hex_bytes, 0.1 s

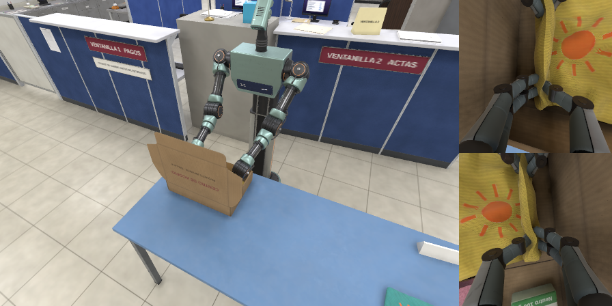R -160 1071 867, 24 89 -40, -49 -24 -84, 0, tips 0 -12 144, 12 4 147, -12 7 145. L -48 1071 809, -38 92 -9, 41 25 88, 1, tips 0 17 144, 12 -2 147, -12 0 145. Base. Camera 1122, -1 67 74, 100 2 0

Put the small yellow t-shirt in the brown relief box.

7E97EF81D7E37FB80DFFF8008008008008008008008008007F880D81B815800804FFF800800800800800800800800800800800800
